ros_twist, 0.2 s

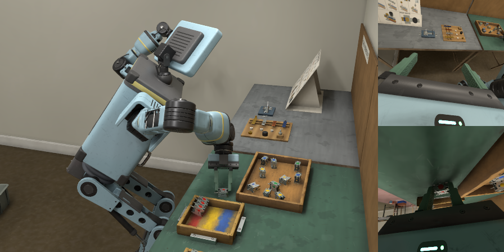R 389 -421 20, -2 -63 -78, 100 -4 0, 35. L 253 513 302, 72 -41 -56, -50 -86 -1, 110. Base. Camera 307 -1694 791, -3 92 -38, 100 3 -1

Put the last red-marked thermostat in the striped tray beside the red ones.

right_twist: {linear: {x: -0.001, y: -0.003, z: 0.083}, angular: {x: 0.02, y: -0.01, z: 0.00}}
right_gripper: {position: 0.029}
left_twist: {linear: {x: 0.000, y: 0.000, z: 0.000}, angular: {x: 0.00, y: 0.00, z: 0.00}}
left_gripper: {position: 0.110}
cmd_vel: {linear: {x: 0.000, y: 0.000}, angular: {z: 0.00}}
